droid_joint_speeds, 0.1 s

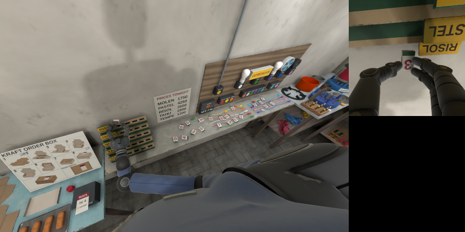R joints 11 3 -67 102 67 -4 -90, 700 160 260, 98 0 19, -3 99 13, 22, tips 0 -23 177, 15 21 178, -15 21 178. Torso joints 852. Base. Head -21 49. Camera 127 -30 885, 61 -23 -75, -36 -93 0

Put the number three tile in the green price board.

[0.00, 0.00, 0.02, -0.04, -0.01, 0.02, 0.09, 0.96, 0.000, 0.022, -0.002, 0.000, -0.014, -0.002, 0.000, -0.010, -0.001, 0.000, 0.000, 0.000, 0.00, 0.00, 0.00]
